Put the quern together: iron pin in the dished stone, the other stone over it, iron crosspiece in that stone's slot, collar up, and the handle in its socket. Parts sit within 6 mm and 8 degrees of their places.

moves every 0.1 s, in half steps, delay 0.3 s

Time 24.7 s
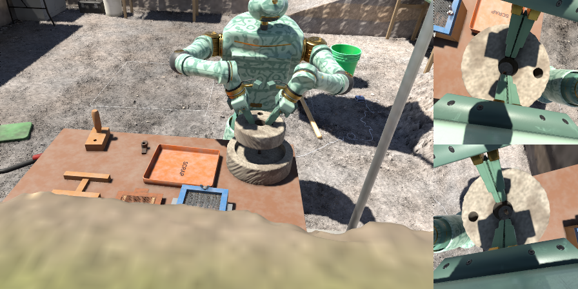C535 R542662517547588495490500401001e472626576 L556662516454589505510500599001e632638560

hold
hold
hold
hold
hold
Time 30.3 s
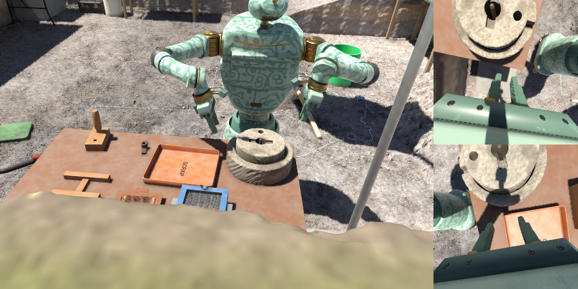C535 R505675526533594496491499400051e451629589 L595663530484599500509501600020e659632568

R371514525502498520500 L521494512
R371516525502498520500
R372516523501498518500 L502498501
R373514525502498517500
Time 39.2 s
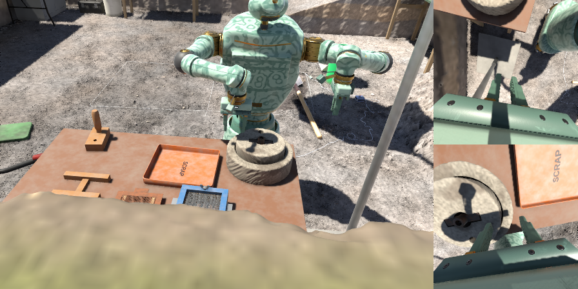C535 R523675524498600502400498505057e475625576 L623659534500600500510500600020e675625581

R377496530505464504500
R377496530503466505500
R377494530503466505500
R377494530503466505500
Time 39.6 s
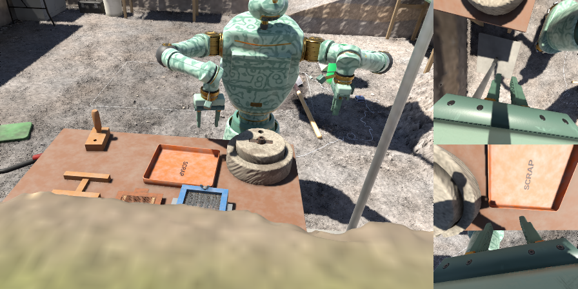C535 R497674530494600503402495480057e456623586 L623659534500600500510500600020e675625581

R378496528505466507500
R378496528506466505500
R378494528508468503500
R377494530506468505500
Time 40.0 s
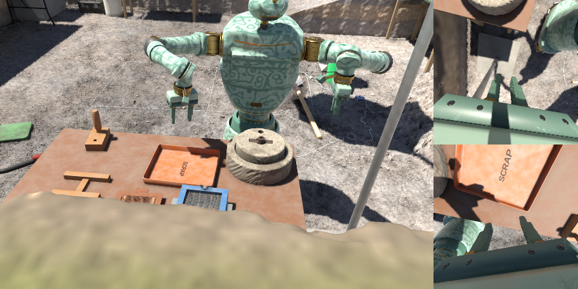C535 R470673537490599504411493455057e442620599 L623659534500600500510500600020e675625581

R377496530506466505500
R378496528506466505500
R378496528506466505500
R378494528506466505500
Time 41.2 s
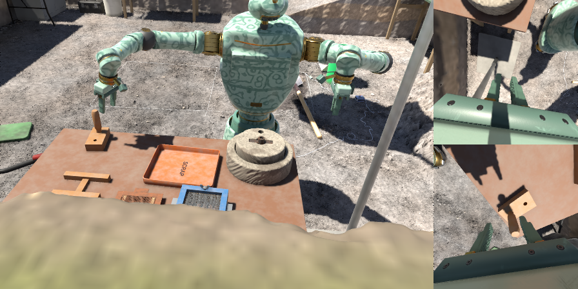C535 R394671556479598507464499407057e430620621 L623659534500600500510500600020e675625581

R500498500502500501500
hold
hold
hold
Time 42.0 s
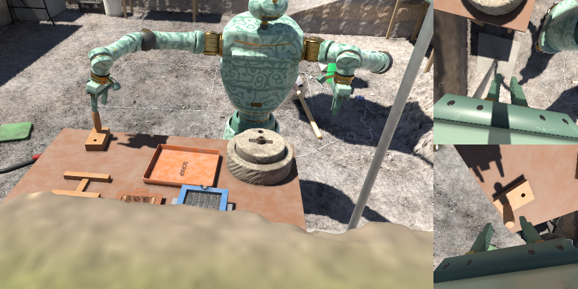C535 R387671557477597507470500405057e430620619 L623659534500600500510500600020e675625581

R482566504
R483564505
R488550503
R492532504
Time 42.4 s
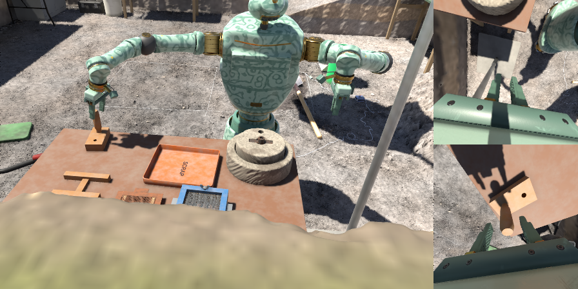C535 R383681557477597508470500405057e431624617 L623659534500600500510500600020e675625581

R496514502
R499504502
hold
hold
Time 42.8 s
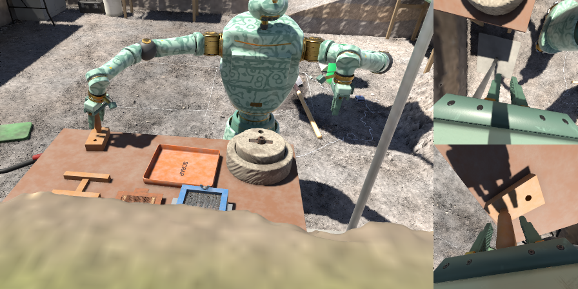C535 R381692558477597508470500405057e431629615 L623659534500600500510500600020e675625581

R502498501498500499460
R502498501498500499460
R500498500499500502460
R500498500499500502470
R500498503500500500500
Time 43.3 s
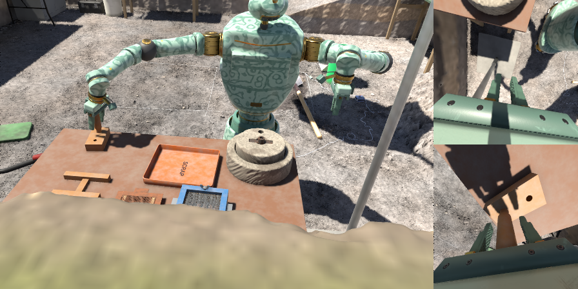C535 R380693558477597507470500405053e431630615 L623659534500600500510500600020e675625581

hold
R500488500
R500470500
R502448501
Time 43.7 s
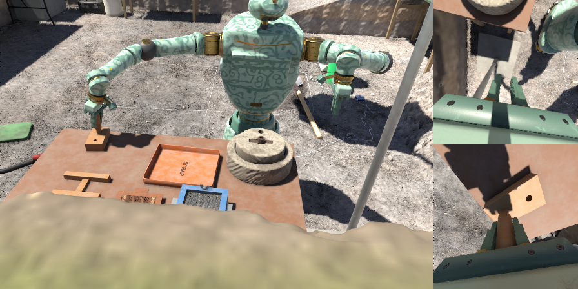C535 R380693558477597507470499405029e431630616 L623659534500600500510500600020e675625581

R503430502
R516420502
R534416499
R559430496
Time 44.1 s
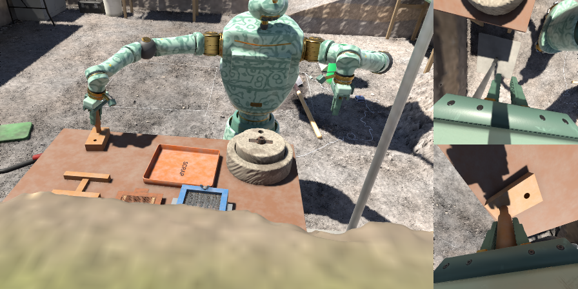C535 R380687558477597507470499405029e431627616 L623659534500600500510500600020e675625581

R586456491503500500500
R606480489
R621490486
R628494487
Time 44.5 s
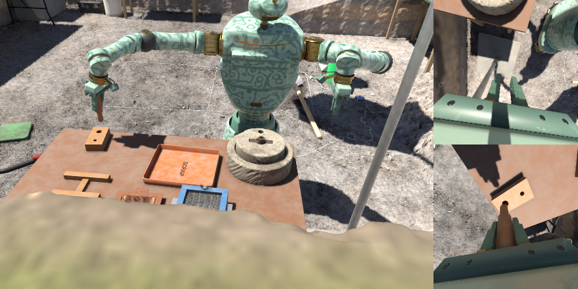C535 R387671557477597506470499405029e430620620 L623659534500600500510500600020e675625581

R631494486
R631494486
R630494483
R629494485
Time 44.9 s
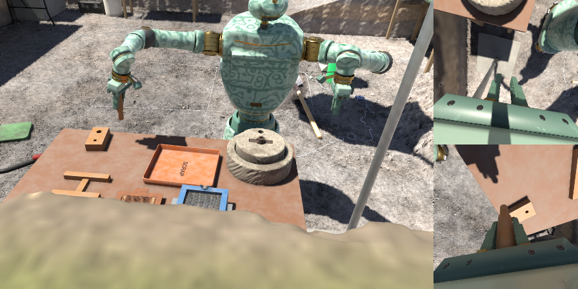C535 R408668554476597507470499405029e429618622 L623659534500600500510500600020e675625581

R629494485501500498500
R631494486
R632494485
R632494485
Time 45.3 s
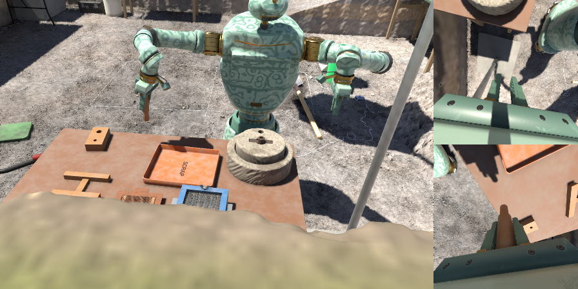C535 R439666550476597507470499405029e433615616 L623659534500600500510500600020e675625581

R630494483
R629494485
R631494486
R632496485
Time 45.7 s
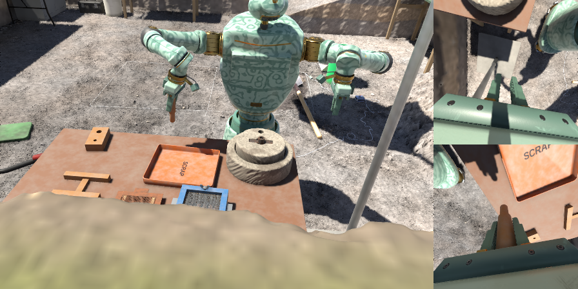C535 R466665546477597507470500405029e441612604 L623659534500600500510500600020e675625581

R632496485500500500500
R630494483
R630494483
R630494483
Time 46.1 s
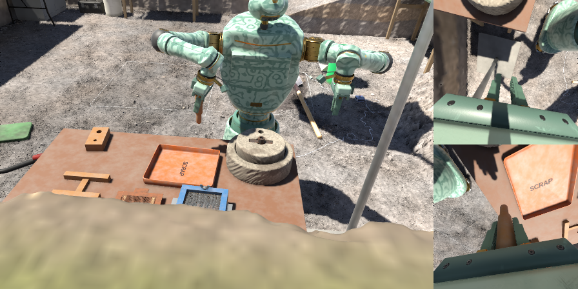C535 R493664542477597507470500405029e455610590 L623659534500600500510500600020e675625581

R632494485
R628494487
R620496488
R598496489
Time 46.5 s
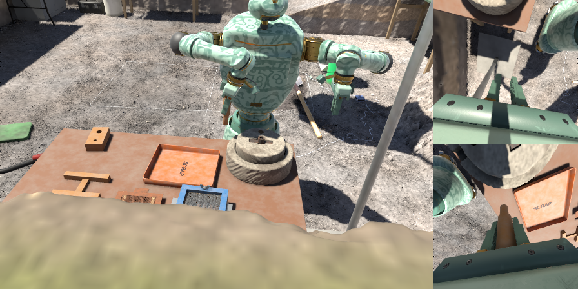C535 R520662538476597507470500405029e476609579 L623659534500600500510500600020e675625581

R570498492
R541498497
R517500498
hold
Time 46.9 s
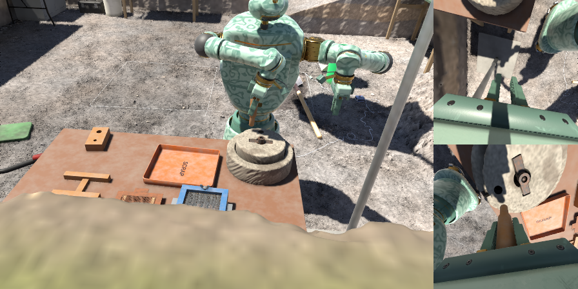C535 R545661535476597507470500405029e500608574 L623659534500600500510500600020e675625581

hold
hold
hold
R508512499498500499500
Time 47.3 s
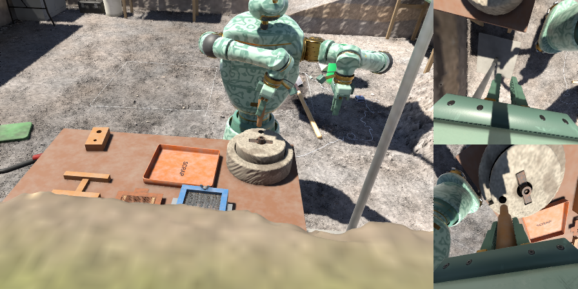C535 R550661534477597507470500405029e505609574 L623659534500600500510500600020e675625581

R515526497497500498500
R515530497e506528492
R508526499
R503524500
R500520500
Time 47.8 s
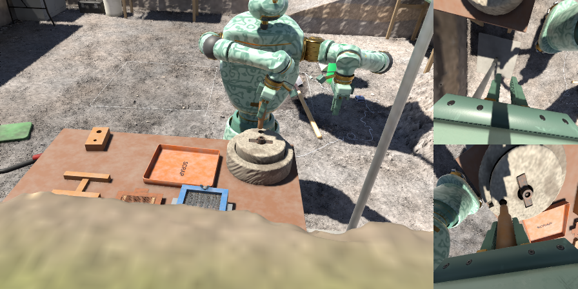C535 R552664533478597506470499405029e506611574 L623659534500600500510500600020e675625581

hold
R501510498500500497500
hold
R500506500
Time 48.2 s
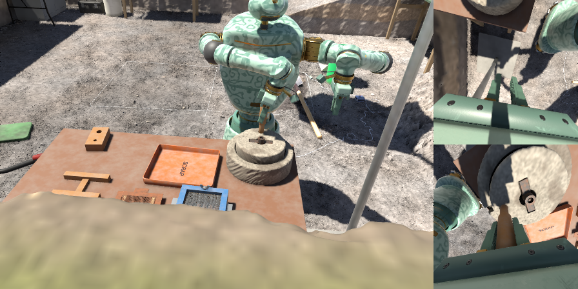C535 R552668533478597506470499405029e507615573 L623659534500600500510500600020e675625581

hold
R500506500
R500516500
R499526502
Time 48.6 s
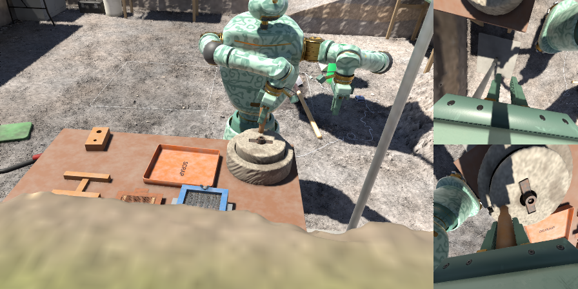C535 R553669533479598506470499405029e506615573 L623659534500600500510500600020e675625581

R499532502 L500500500
R500534500
R500534500
R500530500
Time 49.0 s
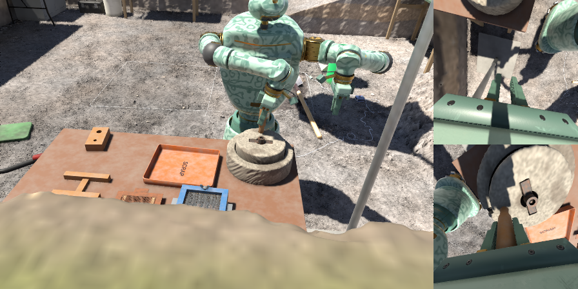C535 R553671533479598506470499405029e506616572 L623659534500600500510500600020e675625581

R500522500
hold
hold
R499510502
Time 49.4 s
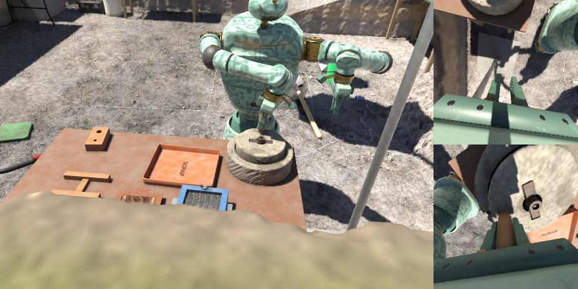C535 R553676533479598506470499405029e505619572 L623659534500600500510500600020e675625581

R499506502
R499502502
R499498502
hold
R499496502
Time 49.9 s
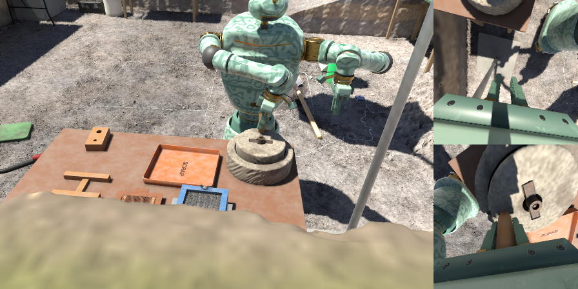C535 R553676533479598506470499405029e505619572 L623659534500600500510500600020e675625581

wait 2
R499496502499500502528
hold
R500498503
hold
R502492501
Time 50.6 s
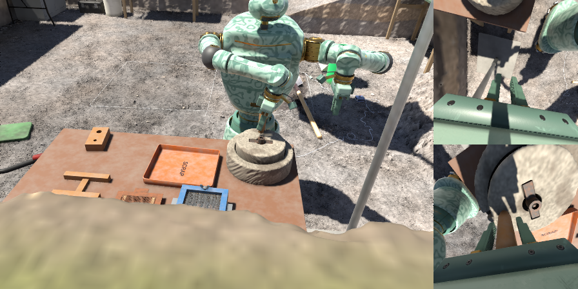C535 R552675533479598505470499405057e505619572 L623659534500600500510500600020e675625581

R499474502
R499452502
R500436503
R499428504
R495426506
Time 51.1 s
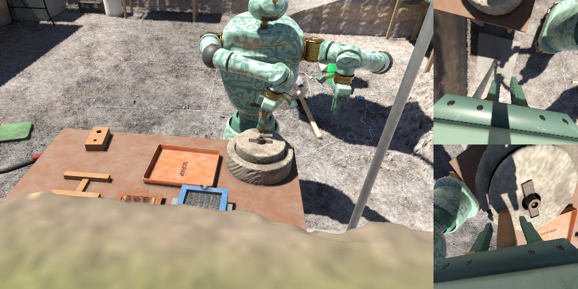C535 R552673533478597505470499405057e505617572 L623659534500600500510500600020e675625581

R481432518
R458442533e444468512
R438450546
R431452552
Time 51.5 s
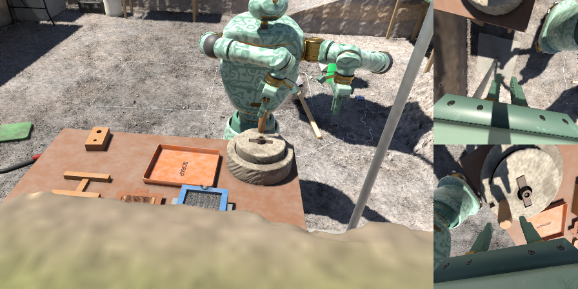C535 R552661534478598505470499405057e506608575 L623659534500600500510500600020e675625581

R439458548
R457470535
R475484521
R490494510
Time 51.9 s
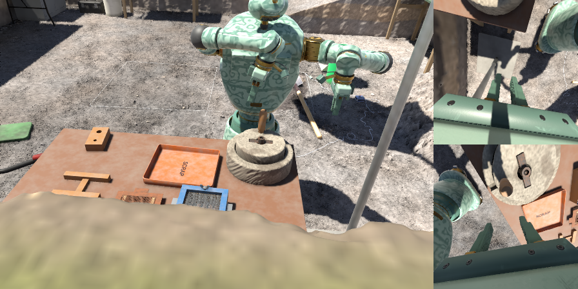C535 R541647542479598505470498405057e492601578 L623659534500600500510500600020e675625581

R498498503
hold
hold
hold
